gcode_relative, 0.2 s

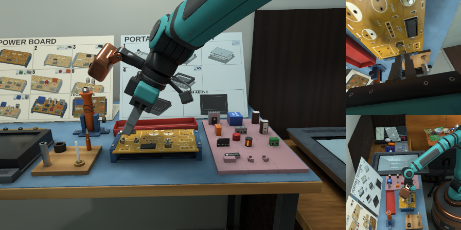R 629 329 59, 6 48 -87, -99 13 0, 9. Camera 59 294 283, 94 -12 -33, -13 -99 -2

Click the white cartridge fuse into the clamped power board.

G91 G1 X0.0 Y-0.4 Z-0.3 A0.0 B0.0 C0.0 S0.0
